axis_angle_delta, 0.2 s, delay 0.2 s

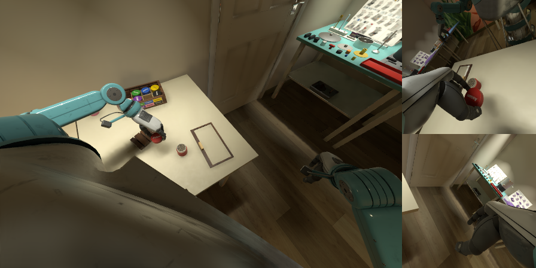R 445 -199 142, 1 0 -100, 99 -10 1, 33, tips 16 14 124, 15 79 125, 6 44 74. L 292 360 108, 0 0 -100, -31 95 0, 27, tips 15 -17 124, 16 -75 125, 7 -44 63. Base. Head 31 57. Camera 120 36 620, 46 28 -84, 52 -85 0

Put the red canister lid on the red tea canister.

right position: 0.0 0.0 0.0; rotation: 0.94 -0.20 0.28 0.1; gripper: 3.3; thumb: 0.0 0.0 0.0; index: 0.0 0.0 0.0; middle: 0.0 0.0 0.0
left position: 3.0 -8.4 -0.7; rotation: -0.03 -0.01 -1.00 14.6; gripper: 1.2; thumb: 0.1 -1.7 -0.3; index: 0.1 1.6 -0.3; middle: 0.0 0.0 0.0
base: 0.0 0.0 0.0
